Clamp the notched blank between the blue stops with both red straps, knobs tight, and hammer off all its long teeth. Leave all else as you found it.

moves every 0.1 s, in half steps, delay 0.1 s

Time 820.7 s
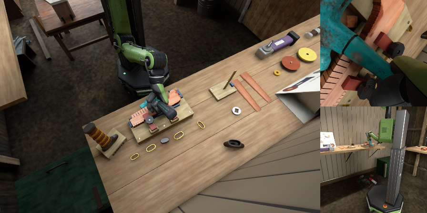C565 R494671328447549431580556477000t534565602i521541563m506539563r490537558e466662414

R552414602541530481500
R498458558528518496500i500504496r499506492
R489484518
R500498500r499506493
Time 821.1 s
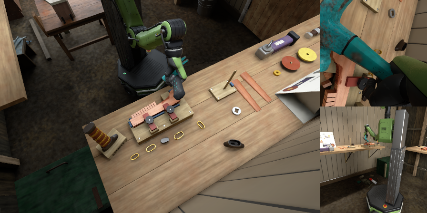C565 R505658346445568452583549474000t534565602i521541563m506539563r491537558e474655413

hold
R516486509
R552464521509494490500
R600436537516490482500
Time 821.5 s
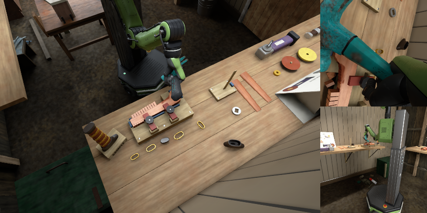C565 R505657346445569454583549474000t534565602i521541563m506539563r490537558e476653413

R631412557517486478500i500505496
R631404565516484480500
R588428549510488486500
R538464521
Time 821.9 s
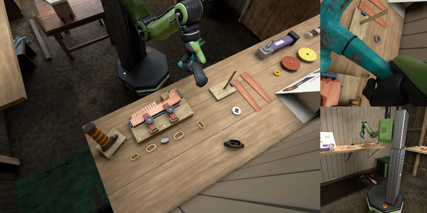C565 R526644355457579455590541486000t534565602i521542563m506540563r490537558e489642416

Rr498506493
Rm499510500
hold
R502502499502498501500
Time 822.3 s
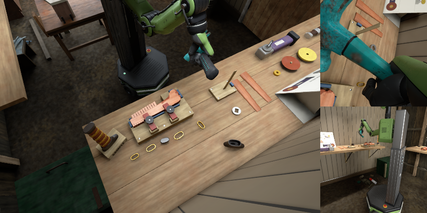C565 R530641357460580455591539488000t534565602i521542563m505540563r490537559e492639417

R448588441491488518500
R381684374474478538500r499507493
R320686333454470549500
R290614326437466552500
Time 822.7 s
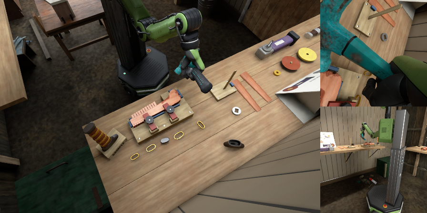C565 R514665340451565441583554490000t534565602i521542563m505540564r490537559e473657414

R362534395454476535500m500510500r500506493
R500492508502500499500r500506488
Rr500506491
Rm500509498
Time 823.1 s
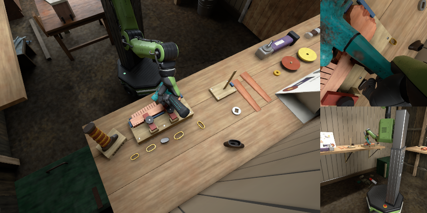C565 R499670328448549430578561485000t534565602i521543564m505541565r490538561e466660413

hold
hold
R508496502502494501500i499503495r499505490
R564466544519496491500
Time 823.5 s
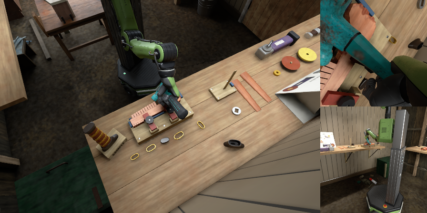C565 R499669328448549430578561485000t534565602i521543564m505541565r490538561e467660413

R631426594539496482500m500508498r500505490
R667382642549492481500m500509498r500506491
R657364656548490487500
R597402605532492491500i500503495
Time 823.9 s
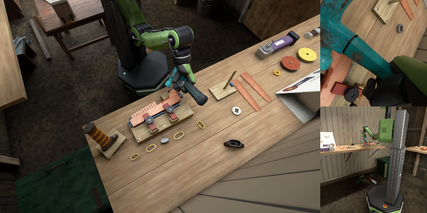C565 R524655349456570443584554503000t534565602i520542563m506540563r490537558e490644417

R538456542
R508492502509500498500
Rm499509499r499506492
R509490505
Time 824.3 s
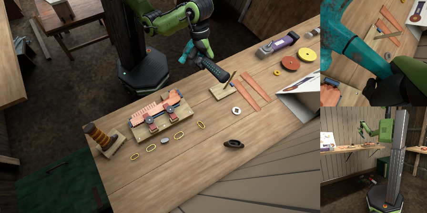C565 R531647357459576449585552509000t534565602i521542563m506540563r490537558e493640419

R497504497501500498500
R433580430484508504500
R360656357466514511500r499506493
R305642324446502522500
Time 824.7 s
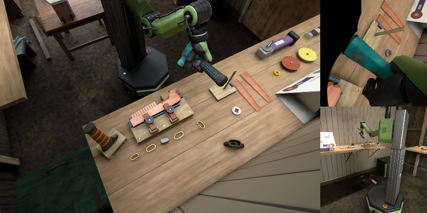C565 R522658349455570444584555500000t534565602i520541563m505540563r490537558e481652416

R287568329430484534500
R352506392446482528500
R500492506502500499500r500504487 B500500500
Rr500506490
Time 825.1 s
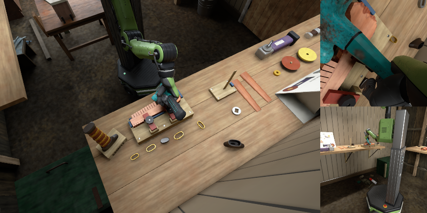C565 R499669328448548429578561484000t534565602i521542563m505540564r490537561e466660413

Rm500509499
hold
hold
R502498499500494500500i500503495r499506489
